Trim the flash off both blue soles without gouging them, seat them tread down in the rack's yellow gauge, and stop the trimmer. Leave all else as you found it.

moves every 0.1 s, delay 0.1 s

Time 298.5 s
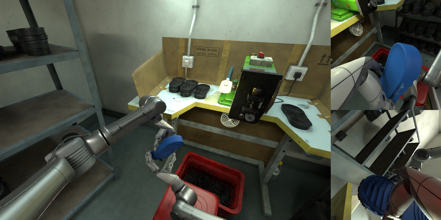C532 R493648379491460591411461474104t508479627i525624628m507623629r489624625e576638281 L499635377486587453418464457088t510499634i526394637m507397635r489453560e430590323 E500532

Rt501505503i500495503m500495503r500495503 Lt501465498
Ri500495503m500496503r500495503 Lt501465498
Rt500503502i500496503m500495503r500496503 Lt502465497
Rt500504502i500495503m500495503r500496503 Lt502465497
Rt500504502i500494503m500494502r500495502 Lt502465497
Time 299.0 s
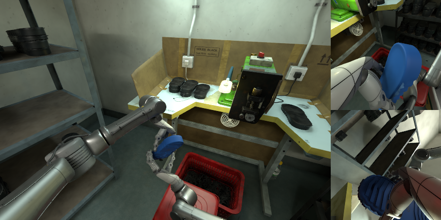C532 R493648379491460591411461474104t508485630i525617633m506616634r489617629e576638281 L499635377486587453418464457088t510499634i526394637m507397635r489453560e430590323 E500532

Rt500504502i500493502m500495501r500494501 Lt502465498
Rt500503502i500497501m500495500r500494501 Lt501466498
Rt500504502i500501500m500496500r500495500 Lt501466498
Rt500501500m500496500r500495500 Lt501466497
R500499500m500495500r500495500 Lt502466497
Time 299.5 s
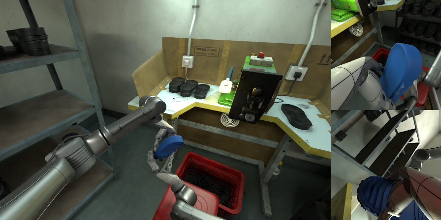C532 R493648379491460591411461474104t509488632i525612635m506608635r489609631e576638281 L499635377486587454417464457087t511498634i526394637m507397635r489453560e430590323 E500532

R499499500500500500500t500498499r500495500 Lt502466497
Rt500510502i500496501m500499500r500499500 Lt502466498
R500499499t501523504i499490503m500496500r500498500 Lt502466498
Rt501534504i499484504m500492500 Lt502466498
Rt500533503i499483504m500489500r500494501 L500498499t502466497
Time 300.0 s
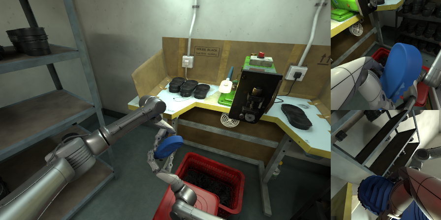C532 R493648380491460591411461474100t509493633i525611635m506606635r489605631e576638281 L499635377486587453417464457087t511499634i526394637m507397635r489453560e430590323 E500532

Rt500532502i499481504m500488500r500493501 Lt502466497i499506501
Rt500532501r500493501 Lt501467497
Rt500532501i499484503m500491500 Lt501468498
Rt500531501 Lt501468498i499506501
Rt499531501m500491500 Lt501468498
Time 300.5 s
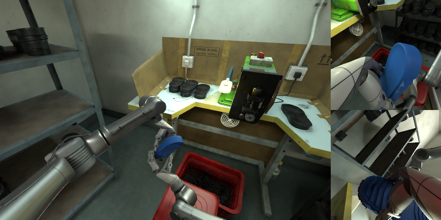C532 R493648380491460591411461474094t510496634i525608636m506603635r489603632e576638281 L499635377486587453418464457084t511497634i526395637m507398635r489453560e429590323 E500532

Rt499531501 Lt500480500i499503501m500510500
Rt499531501i500487502 Lt500497500i500501500m500502500
Rt499531501 Lt500501500i500499500m500499500
Rt498531501
Rt498531501m500490500 Lt500499500m500499500
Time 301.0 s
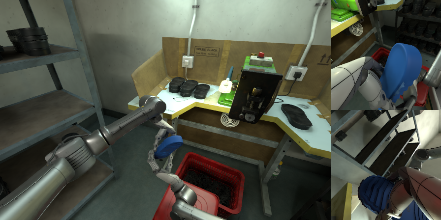C532 R493648379491460591411461474093t510496634i525606636m506604636r489603632e576638281 L499635377486587453418464457088t510500634i525395637m507397635r489453560e430590323 E500532

Rt498531501 Lt500499500m500499500
Rt498532502 Lt500502500i500501500m500496500
Rt498532502i499488503 Lt499508500i500498500m500492500r500502504
Rt498532502 Lt498511499i500495499m500492500r500503507
Rt498533502 Li500493498m500496500r500503507
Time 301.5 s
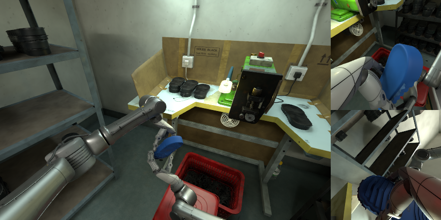C532 R493648379491460591411461474096t509494634i526608636m507604636r489604632e576638281 L499635377486587453418464457095t510504634i525394637m507391635r489454561e430590323 E500532

Rt498533501i498484503m500491500r500495500 Lt500503500r500501506
Rt498534502 Lr500500504
Rt498534502 Lr500500503
Rt498533502 Lt500499500
Rt498534502i499487503 L500498501
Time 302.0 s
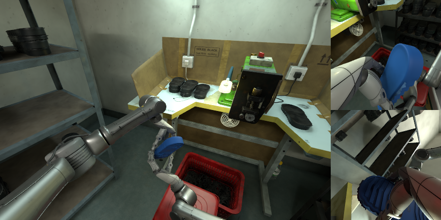C532 R493648379491460591411461474096t509493633i525607636m506604636r489603631e576638281 L499635377486587453418464457104t509511633i526388635m507387635r489456570e430590323 E500532

Rt498534502 L499494505
R501498499t498533502 L499488512
R502498500500501501500t498533502i498484503 L498480522
R512499503499502503500t498533502 L497477525
R531499509497505508500t498533502e507500499 L495481519
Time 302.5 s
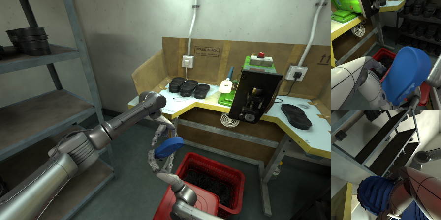C532 R494648380492460591412461475097t509493633i526609636m506604636r489603631e576638281 L498631382486587453418463457104t509510633i526388635m507387635r489457571e434585325 E500532

R549498514496508512500t497533502i499487503e512500497 L495489509
R557498517495509514500t497534502e512500495 L495494502
R558498518495510514500t497533502e510501494 L495496499
R560498518495511514500t497533502i498484503e509500495 L495497498
R560498518495511515500t497533502r501496501e508500496 L495497498
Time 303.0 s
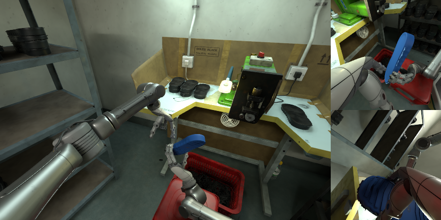C532 R518648387511467594419442489098t509493633i526610636m506604636r489603631e582638279 L496625388486587453418464457104t509510633i526388635m507387635r489457571e436579327 E500532

R560498518495510515500t497533502e508499497 L494497498
R560498518495510515500t497533502i499487503r500495501e508498499 L494497498
R560497518495511515500t497533502r500494501e507497500 L495496499
R560497519494511515500t497533502e507497502 L495496498
R560498519494511514500t497533502i498484503r500495500e507496503 L495497498
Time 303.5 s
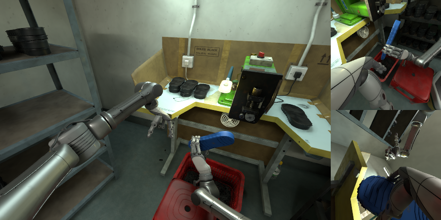C532 R550648397534482592437423508098t509493633i525610636m506604636r489603632e587637277 L493624388486587453418464457104t509510633i526388635m507387635r489457571e434579327 E500532

R560497519495510514500t497534502e506495505 L494497498
R560497519495510515500t497533502e506494507 L495497499
R555495520495509513500t497533502i499487503m501491500r501494501e505492511 L495497499
R544491523496508510500t497534502e501489517 L495497499
R530488524497505506500t496533502 L495497498
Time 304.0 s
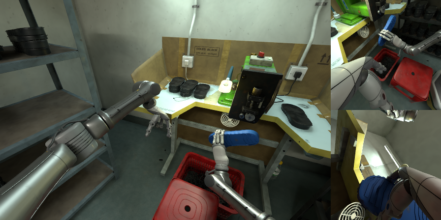C532 R581648407552501586461411525097t509493633i525608636m506604636r489603631e591634279 L491623388486587453418464457104t509510633i526388635m507387635r489457571e432579327 E500532

R515488520t496533501m500491500r500495500
R506491513t496534501r500496500 L498498498
R500494506t496534502
Rt496534502r500495500
Rt496534502
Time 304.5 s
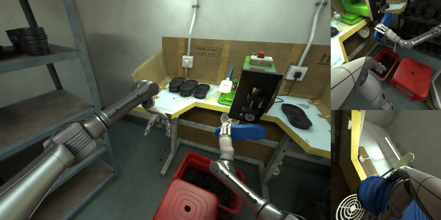C532 R590645416555506583468410528098t509492633i525609636m507603636r489603632e591630286 L490623387486587453418464457104t509510633i526388635m507387635r489457571e430579327 E500532

Rt497534502m500492500
Rt497534502r500496500
Rt497534502r500497500
Rt496534502
Rt496534502
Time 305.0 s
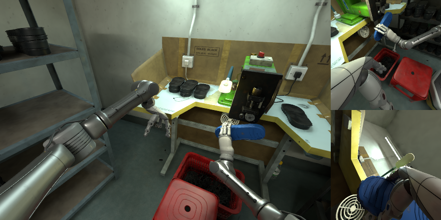C532 R589645416555506583468410528098t509492633i525609636m507603636r489603631e591630286 L490623387486587453418463457104t509510633i526388635m507387635r489457571e430579327 E500532

Rt496534502
Rt496534502
Rt496534502
Rt496534502
Rt496534502
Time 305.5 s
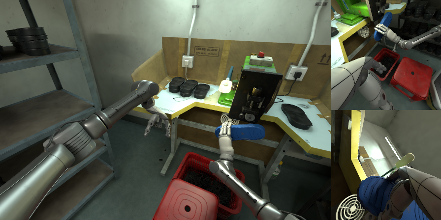C532 R589645416555506583468410528098t509492633i525609636m507603636r489603631e591630286 L490623387486587453418463457104t509510633i526388635m507387635r489457571e431579327 E500532

Rt496534502
Rt496534502
Rt496534502
Rt496534502
Rt496534502
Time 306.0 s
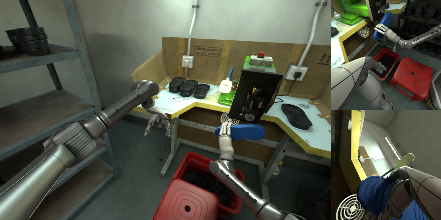C532 R589645416555506583468410528098t509492633i525609636m507603636r489603631e591630286 L490623387486587453418463457104t509510633i526388635m507387635r489457571e431579327 E500532

Rt496534502
Rt496534502
Rt496534502
Rt496534502
Rt496534502
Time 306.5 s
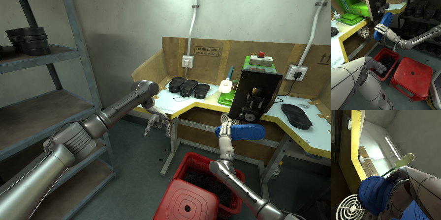C532 R589645416555506583468410528098t509492633i525609636m507603636r489603631e591630286 L490623387486587453418463457104t509510633i526388635m507387635r489457571e431579327 E500532

Rt496534502
Rt496534502i499486503
R498496499t496534502
R495490499t496534502
R492485500499499500500t496534502
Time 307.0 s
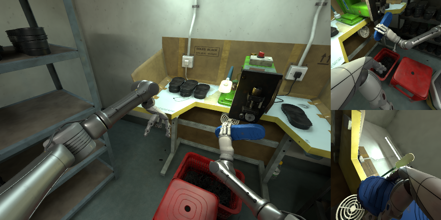C532 R589644416555506583468410528098t509492633i525610636m507603636r489603631e591630286 L490623387486587453418463457104t509510633i526388635m507387635r489457571e430579327 E500532

R491484500498498500500t496535502r501497501
R493486499t496535502i498486503
R498488498501499501500t496534502r501496501
R503488497502500502500t496535502r500496500
R507488495502500502500t496535502
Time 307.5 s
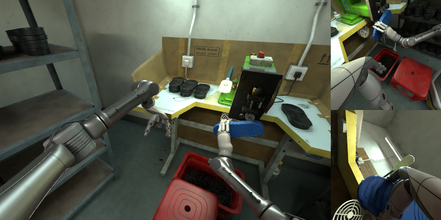C532 R586639416554508584469410529098t509491633i524609636m506602636r489602632e592631284 L490623387486587453418463457104t509510633i526388635m507387635r489457571e430579327 E500532

R509489493t496535502m501494500
R511491493t496535502r500498500
R512492492499500496500t496535502r500499500
R514493491497500493500t496535502i500487503e518495492
R517493490496500491500t496535502e522494490
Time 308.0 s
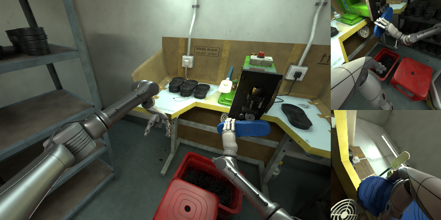C532 R591635413554508584471408527098t509491633i524609636m507602636r489602632e597631280 L490623387486587453418463457104t509510633i526388635m507387635r489457571e430579327 E500532

R518493489495500491500t496535502r500498500e522494489
R517492489495500491500t495535502
R516491490496500492500t495535502
R514491492497500493500t496536502i499489502r500499500
R510495495t496536502
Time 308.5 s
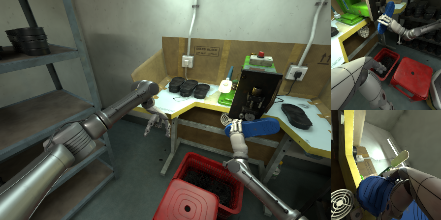C533 R600633408555507583460415533097t509491633i525607636m507602636r489602632e607629273 L489623387486587453418463457104t509510633i526388635m507387635r489457571e430579327 E500532

R508500497t496536502
R506506495t496536502
R508507491499499500500t496536502
R515501486502498506500t496536502m499494500
R519493483505497513500t496536502r500497500
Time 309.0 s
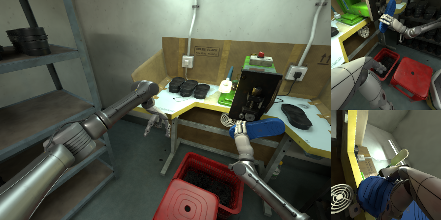C532 R605634406554506584457417534099t509491633i525609636m507602636r489602632e611628271 L490623388486587453418464457104t509510633i526388635m507387635r489457571e430579327 E500532

R517492486508496520500t496536502
R511493492510496524500t496537503e497502500
R507495497512497525500t496538503i499488503r500498501e490504506
R504496499513498525500t497538503e485506509
R502498500512498525500t497539503r501496501e483508510
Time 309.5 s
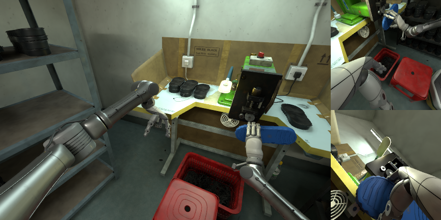C532 R613632401545512588488403519102t509488632i525609636m506603636r489603631e612629267 L489623388486587453418464457104t509510633i526388635m507387635r489457571e430579327 E500532

R502497501511499522500t497538503
R501493502508500515500t497538503r501495501
R500491503504500508500t497538503
R500492502t497539502r500496501
Rt497539502
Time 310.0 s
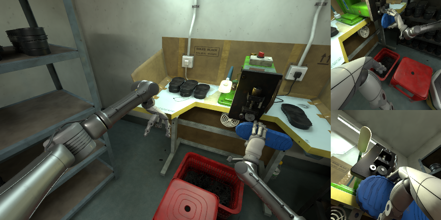C532 R614630402540511591521402503104t509488632i525611635m506605636r489605632e606631270 L490623388486587453418463457104t509510633i526388635m507387635r489457571e430579327 E500532

Rt497539503r500497500
Rt497538503i499484504 L499499499
R499498499500500500500t497538503
Rt498539503r500495501
Rt498539503
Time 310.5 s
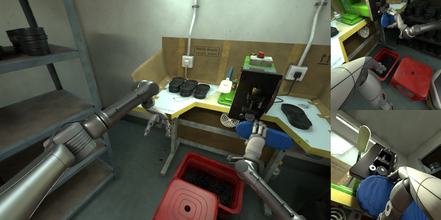C532 R614630403540511591521402503104t508488632i525613635m506606636r489606632e606631271 L490623388486587453418463457104t509510633i526388635m507387635r489457571e431579327 E500532

Rt498540503
Rt498540503
Rt498540503r500496501
Rt498540503
Rt498540503
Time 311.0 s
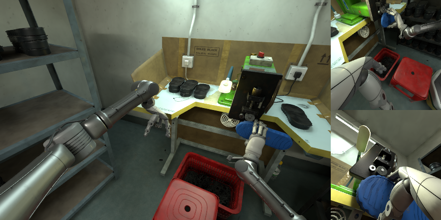C532 R614630403540511591522402503104t508488632i525613635m506606636r489606632e606631271 L490623388486587453418463457104t509510633i526388635m507387635r489457571e431579327 E500532

Rt498540503
Rt498540503i498483504
Rt499540503
Rt499540503m500489499
Rt499540503r501496500
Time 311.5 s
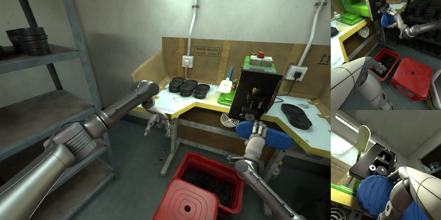C532 R614630403540511591522402503104t509488632i525612635m506607636r489606632e606631271 L490623388486587453418463457104t509510633i526388635m507387635r489457571e431579327 E500532

R498495499501501499500t499539503
R497492499501502499500t499539503
R496492500501502500500t499540503r500495501
R497494500501502502500t499540503
R500495499504501506500t499540503
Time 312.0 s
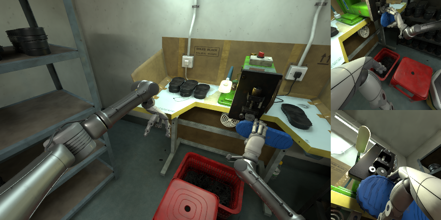C532 R613629403541511590522402502104t509488632i525612635m507607636r489606632e605632271 L490623388486587453418463457104t509510633i526388635m507387635r489457571e431579327 E500532

R502496498507500512500t499540503
R503497497509500516500t499540503
R502498497510500519500t499541503m500490500r500496500
R502499497510500521500t500541503i498486503e485503509
R501500498511500523500t500541503
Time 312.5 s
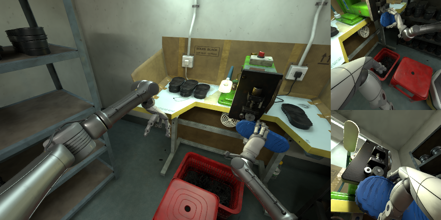C533 R614629402540509591541409491104t508487632i525611635m507606635r489606632e600634272 L490623387486587453418463457104t509510633i526388635m507387635r489457571e430579327 E500532

R501501499512501524500t500541503r500495501
R502501499513501526500t500541503
R500501499513500527500t500541503i498487503
R501500498513500526500t500541503e484502509
R501499498512501524500t501541503r500496500
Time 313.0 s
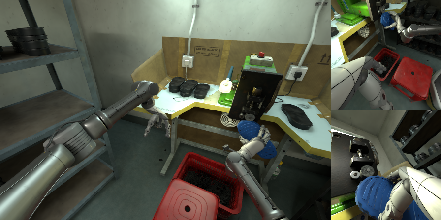C533 R614632402536507593575438476104t508487632i525610636m507606635r489606632e591636275 L490623387486587453418463457104t509510633i526388635m507387635r489457571e430579326 E500532

R500500499510500520500t501541503
R500502499506500512500t501541503
R501504498502500506500t501541503m500489500r500495501
R501505498501500503500t501540503
R500505498t501540503i499484504
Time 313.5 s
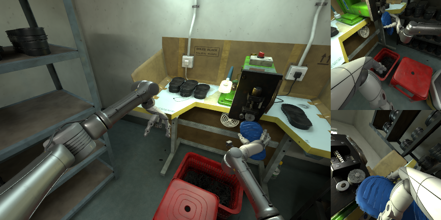C532 R615634402535503594588465468104t509489632i525612635m507607635r489607631e587637277 L490623387486587453418464457104t509510633i526388635m507387635r489457571e431579327 E500532

R500502499500500501500t501540503
Rt501539503
Rt501540503
Rt501540503
Rt501540503
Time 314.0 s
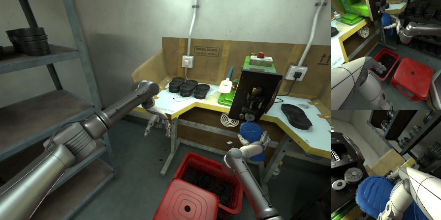C532 R615636402535504594589467468104t509488632i525613635m506607635r489607632e586637277 L490623388486587453418463457104t509510633i526388635m507387635r489457571e431579327 E500532

Rt501540503
Rt501540503
Rt501540503
Rt501540503i498482504
Rt501540503r501495501
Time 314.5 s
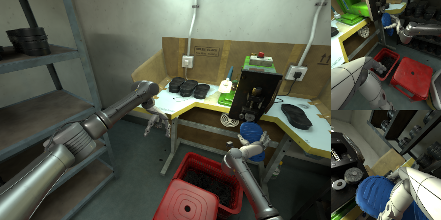C532 R615636402535504594589467468104t509488632i525613635m506607635r489607632e586637277 L490623388486587453418463457104t509510633i526388635m507387635r489457571e431579327 E500532

Rt501540503
Rt501540503i499484504
Rt501540503
Rt501540503r500495500
Rt501540503r500496500
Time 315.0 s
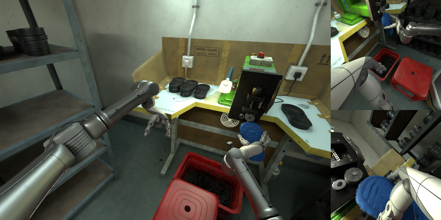C532 R615636402535504594589467468104t509489632i525613635m506607635r489607632e586637277 L490623388486587453418463457104t509510633i526388635m507387635r489457571e431579327 E500532

R498496500501501500500t501540503
R497493501503503500500t501540503r501495501
R496491501503503500500t501540503
R497492501503503500500t501540503
R498495500504502505500t501540503
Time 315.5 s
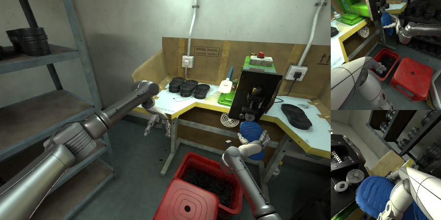C532 R615634403537501593588468465104t509488632i525613635m506607635r489607632e584637279 L490623388486587453418463457104t509510633i526388635m507387635r489457571e431579327 E500532

R498496500507501512500t501540503
R499496499509500517500t502540503e493500505
R500496498510500518500t502540503e494500505
R500496498510500519500t502540503r500496500e493500504
R499495498510500520500t502540503e491499504
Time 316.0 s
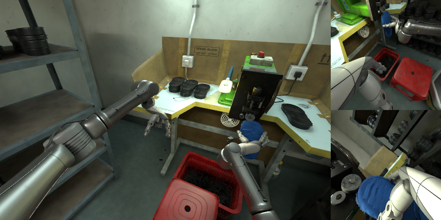C533 R615633403539498592592491461104t509488632i525613635m506607635r489607632e581637280 L490623387486587453418463457104t509510633i526388635m507387635r489457571e430579327 E500532

R497495499511500522500t502540503e490499505
R495495500512500524500t502540503r500495501
R494495501512500525500t502540503r500494501
R494493501512500525500t502540503e500496507
R495493501511500523500t502540503i499482504r501495501e506495506
